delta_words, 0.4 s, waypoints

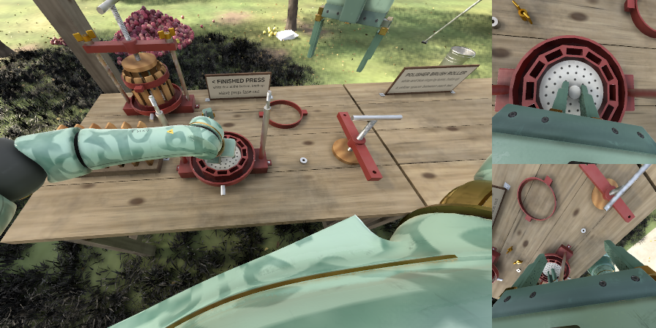R 215 193 434, 0 100 -1, 83 0 -56, 110. L -80 448 347, 5 86 50, 99 0 -10, 21. Base. Head -21 56. Camera 1330, 0 83 56, 100 0 0

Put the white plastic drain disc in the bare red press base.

R right 0 L down 2 open 15 B500500500
